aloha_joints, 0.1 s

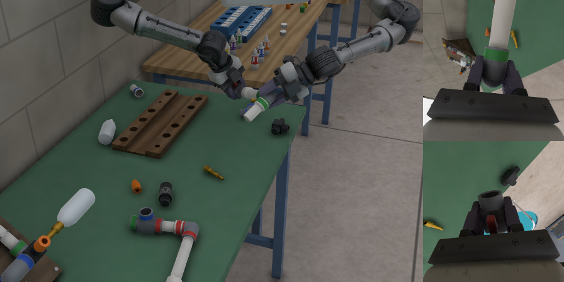R joints 80 51 -107 122 89 -52 -145, 379 -147 993, -14 42 -90, -47 77 43, 34. L joints 68 21 -84 84 110 -40 -144, 539 -82 1047, -5 -84 -54, 9 54 -84, 34. Torso joints 452. Base. Camera 1818 -355 1730, -84 7 -53, 10 99 -3
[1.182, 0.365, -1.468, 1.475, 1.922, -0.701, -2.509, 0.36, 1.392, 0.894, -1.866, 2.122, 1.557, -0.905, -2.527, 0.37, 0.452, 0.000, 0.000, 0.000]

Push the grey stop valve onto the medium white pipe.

[1.182, 0.365, -1.467, 1.474, 1.923, -0.701, -2.510, 0.00, 1.390, 0.889, -1.856, 2.104, 1.567, -0.898, -2.539, 0.00, 0.452, 0.000, 0.000, 0.000]
